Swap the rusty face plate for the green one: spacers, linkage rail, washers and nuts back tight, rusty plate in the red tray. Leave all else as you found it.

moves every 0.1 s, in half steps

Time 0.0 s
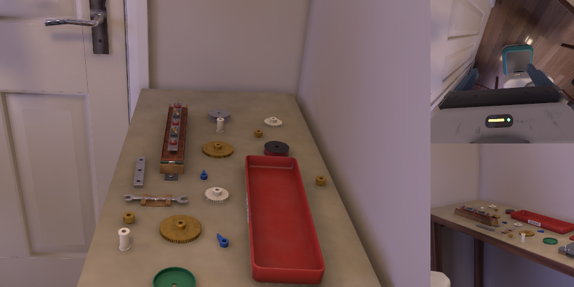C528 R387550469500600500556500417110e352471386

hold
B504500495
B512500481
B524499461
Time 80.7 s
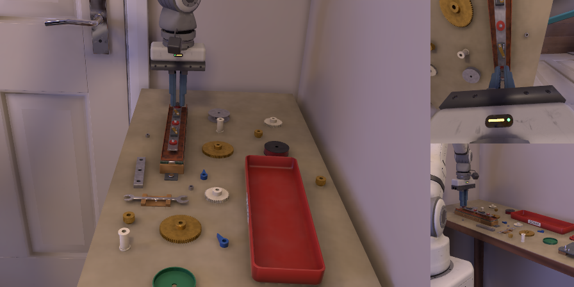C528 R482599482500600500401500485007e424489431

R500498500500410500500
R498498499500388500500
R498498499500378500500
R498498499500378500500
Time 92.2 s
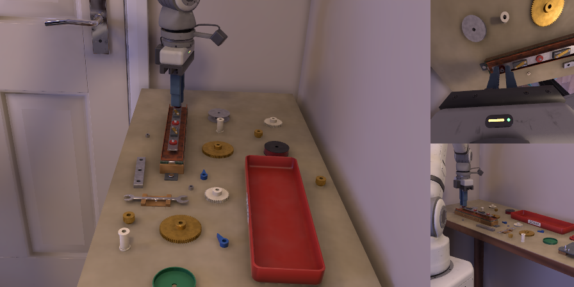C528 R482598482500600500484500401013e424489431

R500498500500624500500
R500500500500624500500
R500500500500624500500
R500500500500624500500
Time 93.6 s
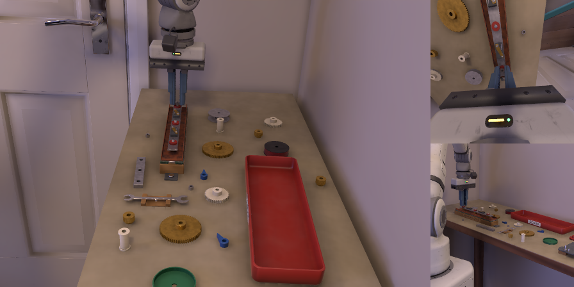C528 R482598482500600500400500500008e424489431

R498500499500438500500
R498500499500408500500
R498500499500388500500
R498500499500380500500
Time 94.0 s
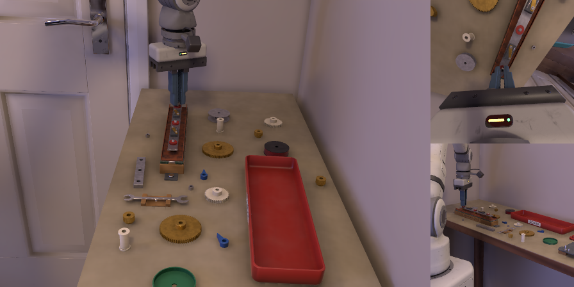C528 R482598482500600500418500442007e423489431

R498500499500378500500
R498498499500376500500
R498498499500376500500
R498498499500376500500
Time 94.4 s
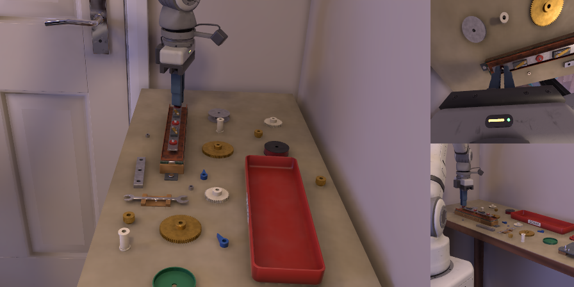C528 R482598482500600500493500400007e424489431

R498498499500376500500
R498498499500376500500
R498498499500376500500
R498498499500376500500
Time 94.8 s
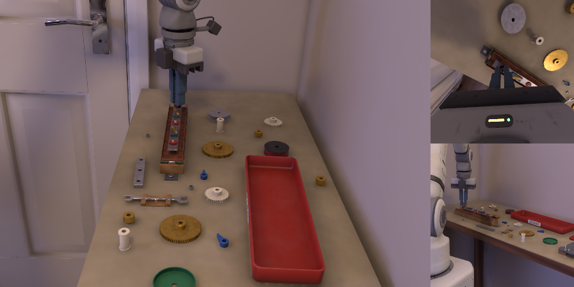C528 R482598482500600500574500432007e424489431

R498498499500376500500
R498498499500376500500
R498498499501376498500
R498498499501376498500
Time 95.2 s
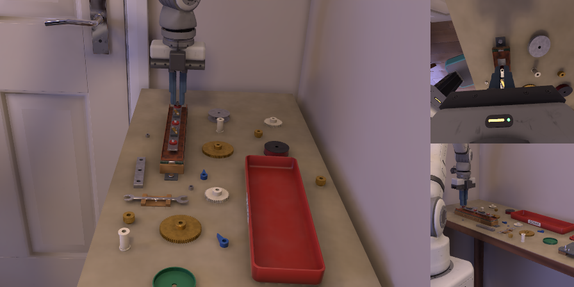C528 R482598482500600500599500515007e424489431

R498498499498376499500
R498496499498376499500
R498496499500376500500
R498496499500376500500
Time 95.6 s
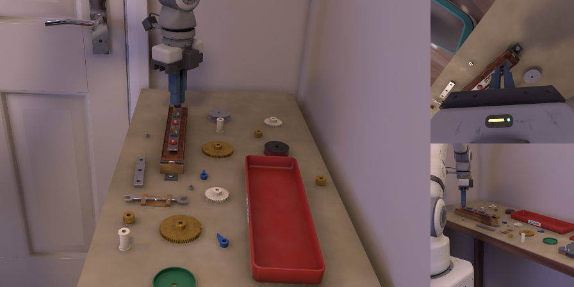C528 R482598482500600500550500587007e423489431

R498496499500378500500
R498496499500378500500
R498496499500384500500
R500496500500424500500
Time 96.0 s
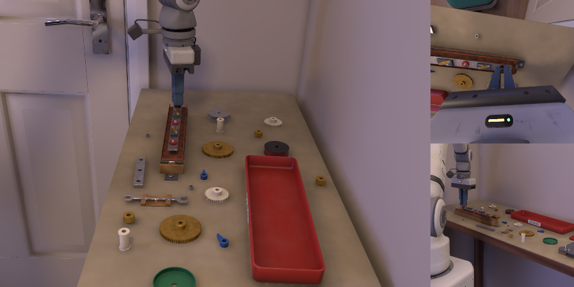C528 R482598482500600500475500597007e423489431

hold
hold
hold
R500496500500506500510
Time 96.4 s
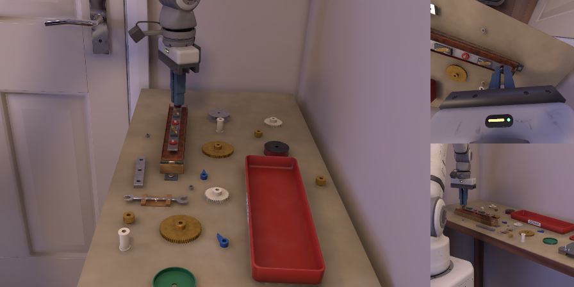C528 R482598482500600500454500589007e424489431

R500496500500516500506
R500496500500538500500
R498498499500562500500
R498500499500590500500
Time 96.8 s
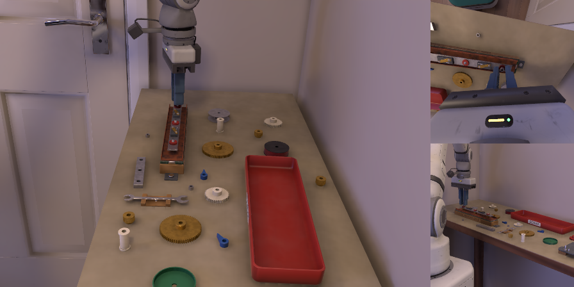C528 R482597482500600500472500596013e423489431

R500500500500610500500
R500500500500622500500
R500502500500624500500
R498500499500624500500
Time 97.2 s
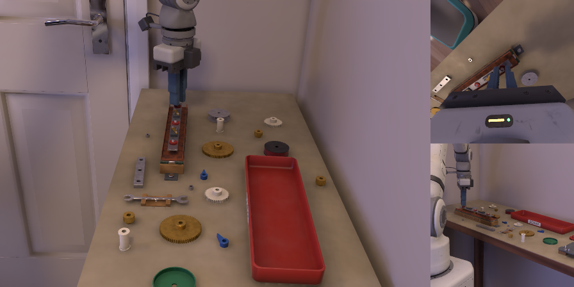C528 R482597482500600500558500581013e423489431

R498500499500624500500
R500500500500624500500
R500500500500624500500
R500500500500624500500
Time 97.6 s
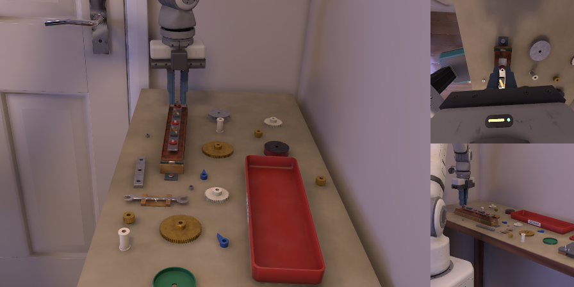C528 R482598482500600500599500516013e423489431

R500500500502624501500
R500500500502624501500
R500500500499624502500
R500500500499622502500
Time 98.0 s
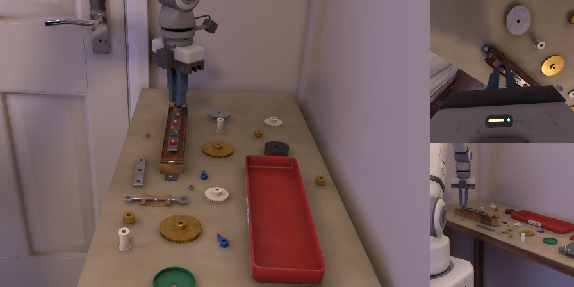C528 R482598482500600500566500425013e423489431

R500500500500622500500
R500500500500624500500
R498500499500624500500
R500500500502624501500
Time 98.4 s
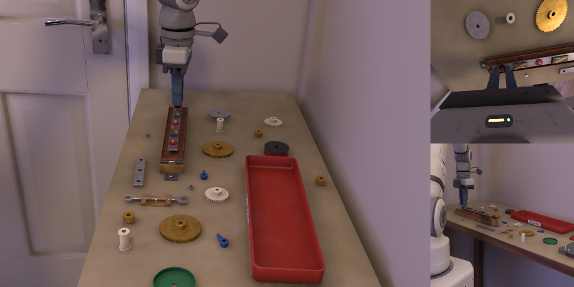C528 R482598482500600500484500401013e423489431

R500500500502624501500
R500500500500624500500
R500500500500624500500
R500500500500624500500
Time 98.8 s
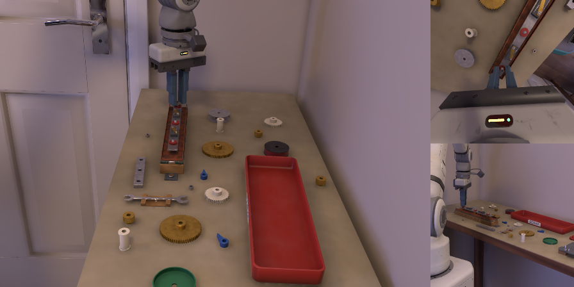C528 R482598482500600500419500442013e423489431

R498500499500616500500
R500500500500574500500
R500498500500528500500
hold
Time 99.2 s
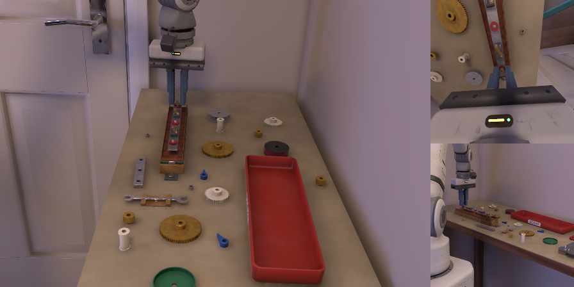C528 R482598482500600500400500505013e423489431

R500500500500500500500
hold
R500500500500500500487
hold
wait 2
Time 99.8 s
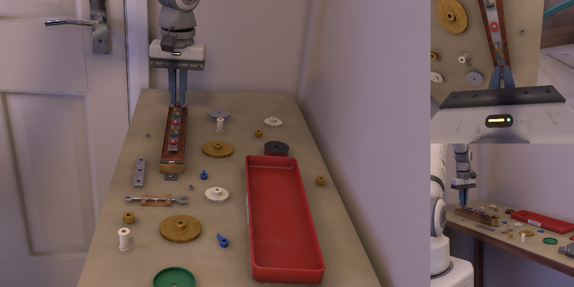C528 R482598482500600500400500505007e423489431

hold
hold
R498500499500492500500
R498500499500452500500
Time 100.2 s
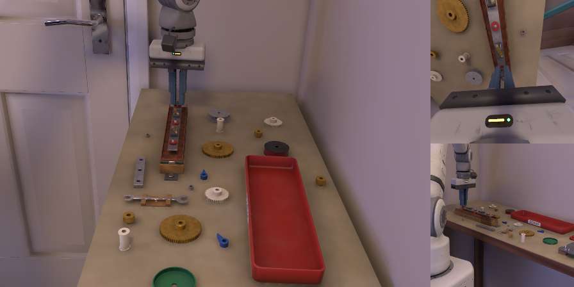C528 R482598482500600500400500503007e423489431

R498500499500408500500
R498498499500384500500
R498498499500380500500
R498498499500378500500
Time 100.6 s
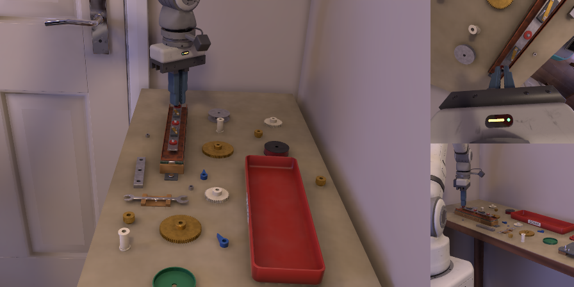C528 R482598482500600500432500426007e423489431

R498498499500378500500
R498498499500380500500
R498498499500380500500
R498498499500380500500
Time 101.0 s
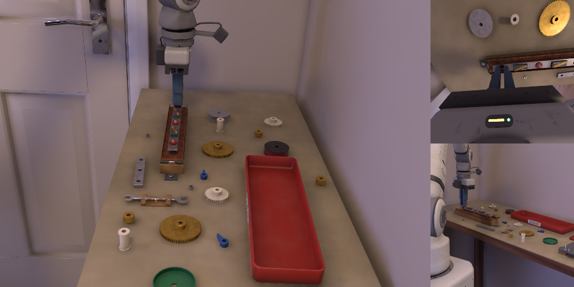C528 R482598482500600500513500401007e423489431

R498498499500380500500
R498498499498378499500
R498498499498378499500
R498498499500380500500
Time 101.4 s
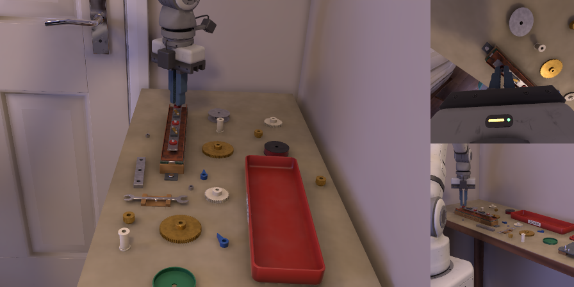C528 R482598482500600500585500447007e423489431

R498498499500380500500
R498496499500380500500
R498496499500378500500
R498496499500378500500
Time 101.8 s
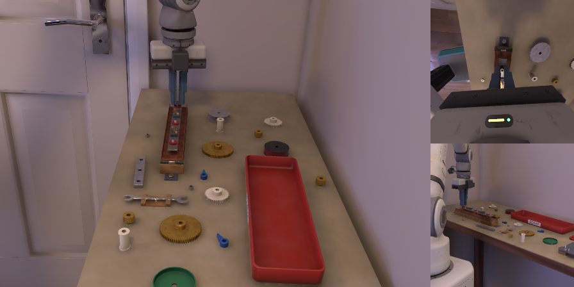C528 R482598482500600500595500531007e423489431

R498496499500380500500
R498496499500380500500
R498496499501380498500
R500498500501380498500
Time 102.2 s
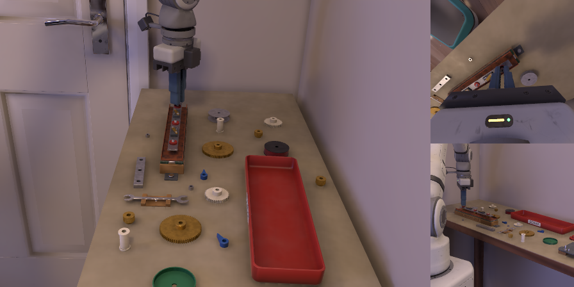C528 R482597482500600500538500592007e423489431

R500500500500380500500
R500500500500378500500
R500498500500386500500
R501498498500428500500
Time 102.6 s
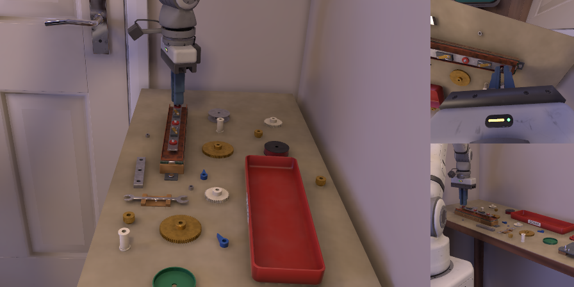C528 R482597482500600500459500591007e423489431

R500500500500472500500
R500500500
hold
R500496500
